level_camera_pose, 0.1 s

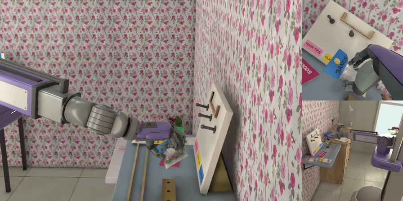R 60 462 1056, 47 86 20, 87 -49 8, 41, tips 15 16 122, 24 71 123, 6 73 123, -9 31 76, -18 32 69. Base. Camera 552, 0 28 96, 100 0 0
R515615514547586520587451508041t500500500i500500500m500500500r500500500l500500500 B500500500

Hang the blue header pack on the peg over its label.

R515614513553582521585448491038t500502500i500499500m500499499r500500499l501501500
